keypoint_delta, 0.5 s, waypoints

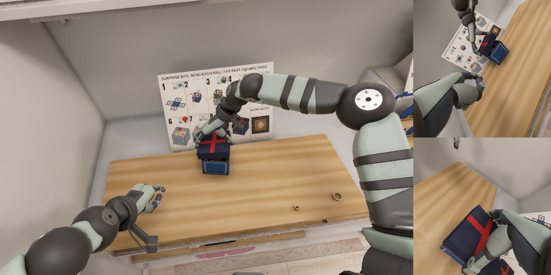R 2 573 406, 17 96 -23, -98 19 11, 81, tips 6 -13 101, 19 102 97, 3 101 97, -11 101 96. L -163 524 183, 0 100 0, -20 0 -98, 0, tips 28 -66 79, 24 -92 102, 4 -33 53, -8 -32 49. Base. Camera 715, -4 79 61, 100 5 0

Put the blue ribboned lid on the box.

R527519468464527544461491546t500506502i500498501m500499500r500497501 L501500500500499500500499500t501499500m500500500r500500501 B500500500
